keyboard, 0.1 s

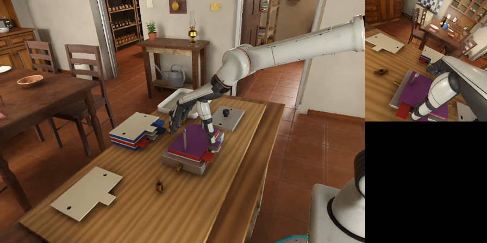R 7 456 664, -8 99 -15, -85 1 53, 136, tips 21 -14 176, 30 147 177, 5 147 178, -18 148 172, -39 146 146. Base. Camera 566, -3 52 85, 100 5 0

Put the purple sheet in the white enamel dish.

> f6 thumb 0 2 0 index 0 -1 0 middle 0 -1 0 ring 0 -2 0 little 0 -2 1
